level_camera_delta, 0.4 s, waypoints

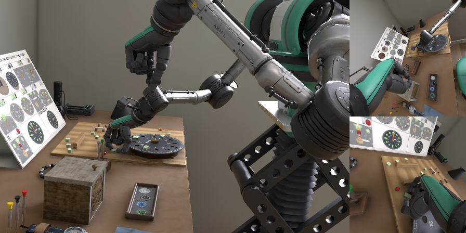R -144 417 1077, -12 98 -13, -74 0 67, 11, tips 18 29 106, 18 65 108, 7 44 74, -10 40 66, -21 39 60. L -37 145 777, 1 100 0, 59 0 -81, 0, tips 14 -41 123, 18 -51 126, 6 -44 68, -10 -42 60, -21 -40 54. Base. Camera 1206, 2 26 97, 100 -10 0

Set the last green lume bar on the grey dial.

R500501500500500500491t500505500i501491500m500500500r500500500l501500500 L500500500t501497499i500502500m500500499r500500500l500500500 B500500500
